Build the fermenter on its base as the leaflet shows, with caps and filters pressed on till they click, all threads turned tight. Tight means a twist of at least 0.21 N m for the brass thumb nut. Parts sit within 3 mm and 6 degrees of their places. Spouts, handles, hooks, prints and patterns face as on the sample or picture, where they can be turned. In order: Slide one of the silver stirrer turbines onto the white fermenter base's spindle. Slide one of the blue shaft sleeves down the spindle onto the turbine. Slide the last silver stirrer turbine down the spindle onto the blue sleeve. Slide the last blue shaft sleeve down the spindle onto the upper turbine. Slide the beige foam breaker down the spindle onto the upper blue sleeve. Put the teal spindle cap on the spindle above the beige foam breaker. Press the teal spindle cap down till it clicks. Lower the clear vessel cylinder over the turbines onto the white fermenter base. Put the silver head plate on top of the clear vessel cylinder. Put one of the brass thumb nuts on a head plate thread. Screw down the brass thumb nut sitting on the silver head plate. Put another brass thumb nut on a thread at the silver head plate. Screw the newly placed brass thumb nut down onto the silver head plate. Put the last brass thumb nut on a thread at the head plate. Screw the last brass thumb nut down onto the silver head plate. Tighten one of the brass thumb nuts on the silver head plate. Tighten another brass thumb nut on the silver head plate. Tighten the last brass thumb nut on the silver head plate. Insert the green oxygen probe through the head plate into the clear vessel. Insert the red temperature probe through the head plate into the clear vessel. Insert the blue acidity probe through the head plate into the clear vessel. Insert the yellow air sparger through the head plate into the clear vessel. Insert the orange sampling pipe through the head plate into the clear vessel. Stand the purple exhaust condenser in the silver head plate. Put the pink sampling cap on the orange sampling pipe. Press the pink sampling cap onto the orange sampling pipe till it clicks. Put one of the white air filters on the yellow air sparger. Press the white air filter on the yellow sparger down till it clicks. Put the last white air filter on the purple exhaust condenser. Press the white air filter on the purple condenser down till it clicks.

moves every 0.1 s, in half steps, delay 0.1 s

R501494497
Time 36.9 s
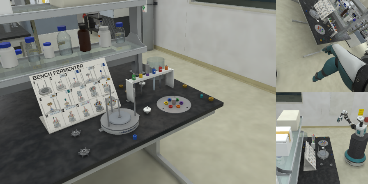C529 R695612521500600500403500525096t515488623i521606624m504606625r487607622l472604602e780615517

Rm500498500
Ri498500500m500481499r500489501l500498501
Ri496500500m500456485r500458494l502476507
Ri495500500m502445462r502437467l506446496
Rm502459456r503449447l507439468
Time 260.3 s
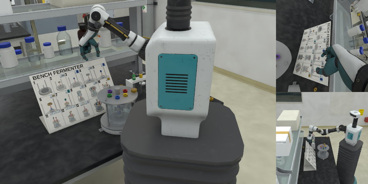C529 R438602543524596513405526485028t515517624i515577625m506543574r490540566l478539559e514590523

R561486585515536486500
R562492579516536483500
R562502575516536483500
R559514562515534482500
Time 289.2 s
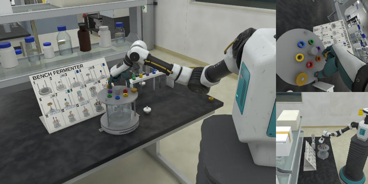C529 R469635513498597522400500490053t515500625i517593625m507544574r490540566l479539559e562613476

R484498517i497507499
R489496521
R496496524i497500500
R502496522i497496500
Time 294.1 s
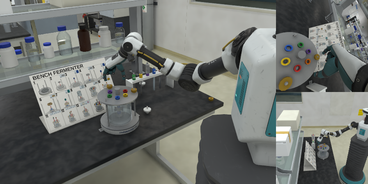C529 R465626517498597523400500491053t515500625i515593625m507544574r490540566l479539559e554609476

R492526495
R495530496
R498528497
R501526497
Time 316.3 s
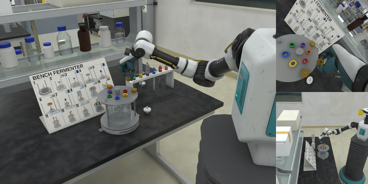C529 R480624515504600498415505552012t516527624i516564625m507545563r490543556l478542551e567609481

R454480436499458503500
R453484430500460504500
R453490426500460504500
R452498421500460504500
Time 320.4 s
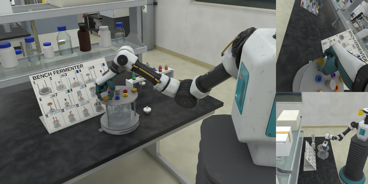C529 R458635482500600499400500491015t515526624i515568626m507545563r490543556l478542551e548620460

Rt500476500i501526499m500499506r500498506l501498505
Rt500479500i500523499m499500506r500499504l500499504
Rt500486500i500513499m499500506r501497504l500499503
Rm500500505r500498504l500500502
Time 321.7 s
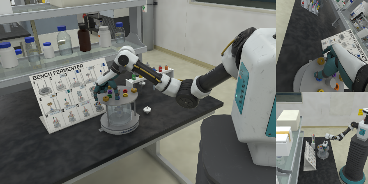C529 R459635483500600500400500491054t515500624i515594625m506544574r490540566l478540559e550620461

R511496498
R511496498
R511494498
R511494498
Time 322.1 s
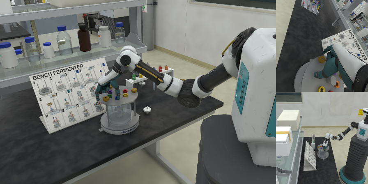C529 R461635483500600499400500491054t515500624i515594625m506544574r490540566l478540559e552620462

R511496498
R511496498
R511496498
R508496498
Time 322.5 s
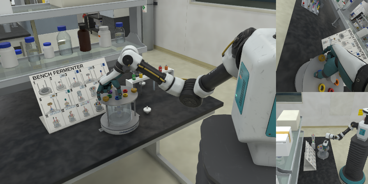C529 R463634483500600500400500491054t515500624i515594625m506544574r490540566l478540559e554621464

R508496498
R508494498
hold
hold
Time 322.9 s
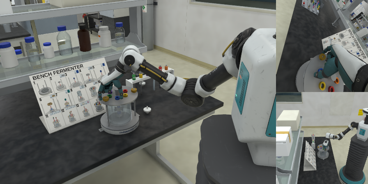C529 R464634483500600500400500491054t515500624i515594625m506544574r490540566l478540559e555621464

hold
R513498506
R524498516
R526498519i500499501
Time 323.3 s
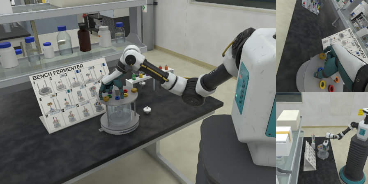C529 R466634484500600499400500491056t515500624i516598624m506544574r490540566l478540559e558620467

R520496518i499494501
R520496514i499490502
R521496508i500487502
R522498501i501487503
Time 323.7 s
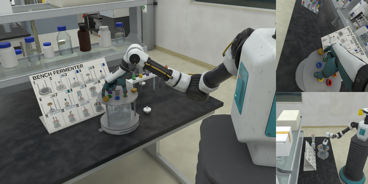C529 R469634488500600500400500491056t515500624i513599624m506544574r490540566l478540559e563618471

R521498492i502488502
R519498486500498500500i502491502
R515496482
R511496479i501501500
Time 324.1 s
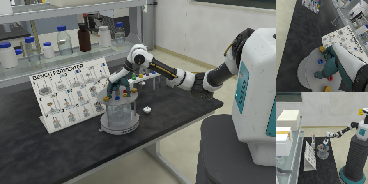C529 R473634486500600500400500491050t515500624i515586627m506544574r490540566l478540559e567618473

R508496479i500506499
R504498479
R499498479i500505499
R494498478
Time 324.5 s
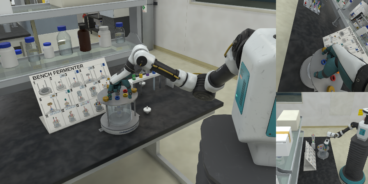C529 R474634483500600500400500491052t515500624i515590626m506544574r490540566l478540559e568619471

R489496478i500505499
R485496483
R483496487i500507499
R480496494i500508499
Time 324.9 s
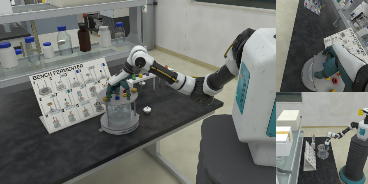C529 R472634480500600500400500491051t515500624i515589626m506544574r490540566l478540559e565621468

R480496498i499509499
R481498507i499508499
R485498514
R488496519i498505499
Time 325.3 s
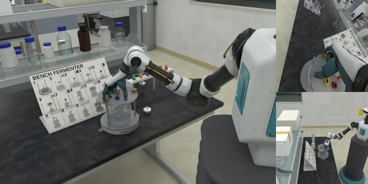C529 R468634480500600499400500490054t515500624i516595625m506544574r490540566l478540559e561622466

R493496519i498503499
R498496520i498500499
R504496521
R508496521i498495500
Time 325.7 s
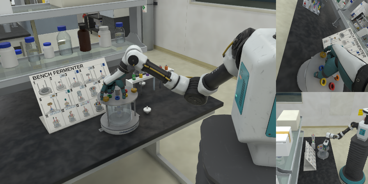C529 R467635484500600499400500490057t515500624i516601624m506544574r490540566l478540559e559620468

R513496518i498492501
R518496510i498490502
R520496506i500489502
R521496499i501489502
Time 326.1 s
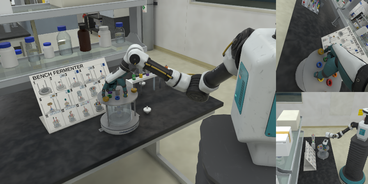C529 R469634488500600500400500491055t515500624i512598624m506544574r490540566l478540559e563618471

R522498494i502490502
R521498488
R517498482i503495501
R512498481i502500500
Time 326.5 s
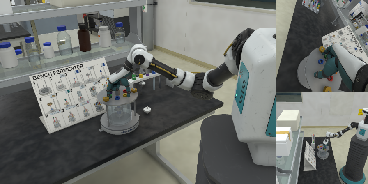C529 R473635486500600500400500491051t515500624i514588626m506544574r490540566l478540559e567618473

R508498479i501504500
R503498477i500506500
R500496477
R494496478i500504499
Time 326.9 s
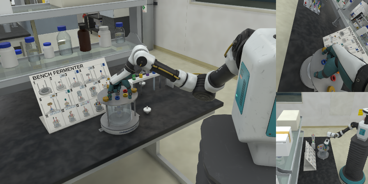C529 R474635483500600500400500491052t515500624i515590626m506544574r490540566l478540559e568620471

R489496478i500505499
R485498483
R483498487i501508499
R481498495
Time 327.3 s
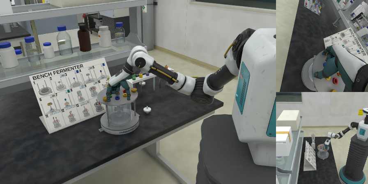C529 R472635480500600500400500491051t515500624i516590626m506544574r490540566l478540559e564622467

R479498501i500508498
R482496509i499507498
R484496512i498507498
R487496517i497506499
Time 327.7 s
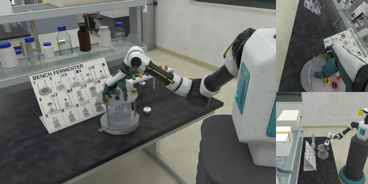C529 R468635480500600499400500490054t515500624i518595625m506544574r490540566l478540559e561622466

R492496521i497503499
Ri496499500
R501496509i496496501
Ri497493501
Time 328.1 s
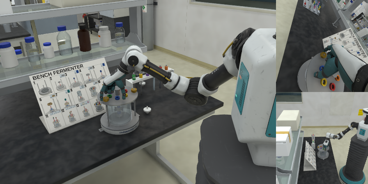C529 R466635483500600499400500490057t515500624i515602624m506544574r490540566l478540559e559621466

Ri498492502
Ri498490502
R505498504i499489502
R507498512i499488502
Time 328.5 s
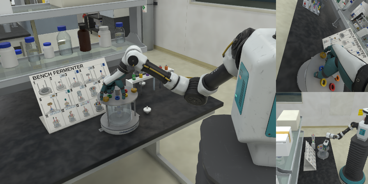C529 R466635483500600499400500490057t515500624i514600624m506544574r490540566l478540559e559620467

R510498520i499487502
R515498521i500486502
R519498516i500484502
R522498510i502484502
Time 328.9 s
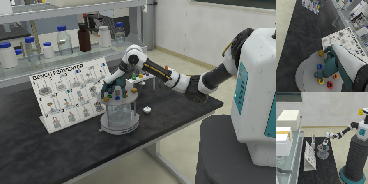C529 R467635487500600500400500491055t515500624i512596625m506544574r490540566l478540559e561619470

R522498501i503486501
R520498495
R517498490i502499500
R516498488i501508500
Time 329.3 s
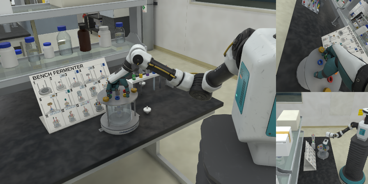C529 R471635487500600500400500491048t515500624i515583626m506544574r490540566l478540559e566618472

R514498484i500510500
R510496482i500508499
R505496478i500507499
R500496477i501506499
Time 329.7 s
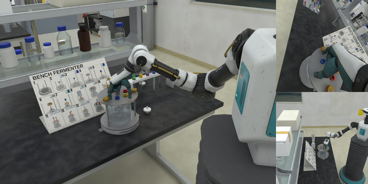C529 R474635484500600500400500491052t515500624i515590625m506544574r490540566l478540559e568619472

R495498477i501506499
R491498477
R486498481i501507499
R482496485
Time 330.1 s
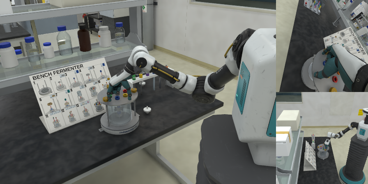C529 R473635481500600500400500491052t515500624i516590625m506544574r490540566l478540559e566621469

R480496491i500509499
R480498498i499508499
R482498504
R483498510i498505499
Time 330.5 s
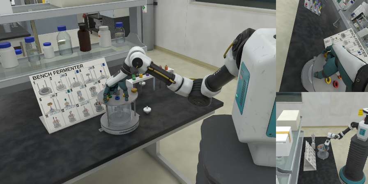C529 R469635480500600499400500490054t515500624i517596625m506544574r490540566l478540559e561622466

R486496516i498503499
R491496520i497501499
R496496524i497499500
R500496523i497496501
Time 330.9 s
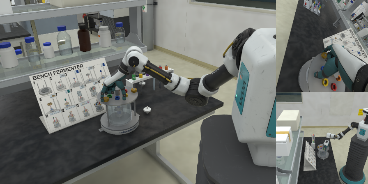C529 R467635483500600499401500490057t515500624i516601624m506544574r490540566l478540559e559621466

R507496524i497494501
R512498521i497491501
R517498516i498489502
R520496509i500488502
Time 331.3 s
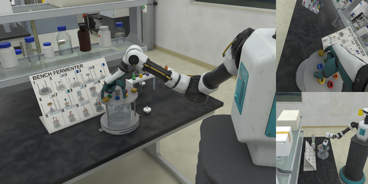C529 R468635487500600499400500491057t515500624i512600624m506544574r490540566l478540559e561619469

R521496504i502488502
R521498496i503489502
R520498490i503491502
R518498484
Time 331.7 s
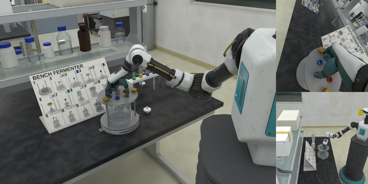C529 R471635488500600500400500491051t515500624i513588626m506544574r490540566l478540559e566618472

R515498482i503499500
R511498479i503500500
R506498480i501505499
R501496478i499506499
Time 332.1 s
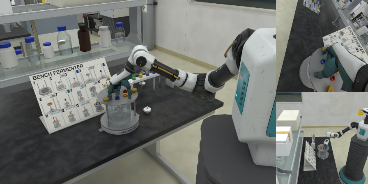C529 R473635484500600500400500491051t515500624i516588626m506544574r490540566l478540559e568619472

R496498479
R492496479i499505499
R489496481i500506499
R484496486i500506499
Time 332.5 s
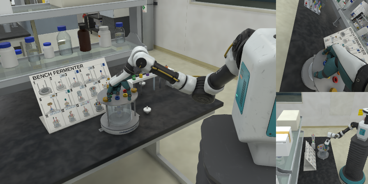C529 R473635480500600500400500491051t515500624i515589625m506544574r490540566l478540559e566621469

R481498493i500507499
R480498498i500508499
R482498504i499508499
R483498510i499508499
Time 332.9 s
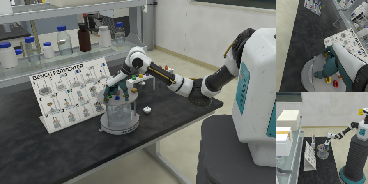C529 R469635480500600499400500490053t515500624i517592625m506544574r490540566l478540559e562622466

R486498516i498507499
R489496521i497505499
R494496520i496501500
Ri496497500
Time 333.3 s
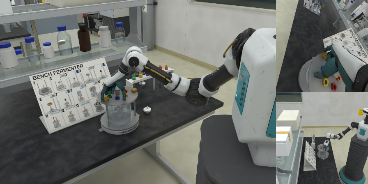C529 R467635482500600499401500490057t515500624i517601624m506544574r490540566l478540559e559621466

Ri497494501
Ri498492501
Ri498491501
R505498501i499490502
R505498509i499489502
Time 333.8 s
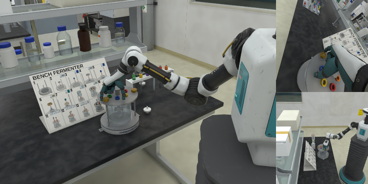C529 R466635483500600499400500490057t515500624i514600624m506544574r490540566l478540559e559621466

R508496516i500488502
R512496521i500487502
R517498520i500485502
R521498515i501484502
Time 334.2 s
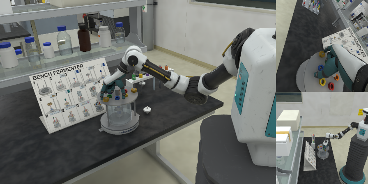C529 R466635485500600499400500490057t515500624i514600624m506544574r490540566l478540559e560620468

R523496507i502484502
R524498497
R521498492
R516498488i501504500
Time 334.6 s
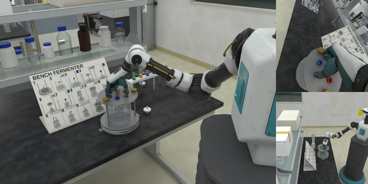C529 R471635488500600500400500491048t515500624i514583626m506544574r490540566l478540559e566618472

R512498486i501509499
R511498484i500509499
R509496480i500507499
R504496476i501507499
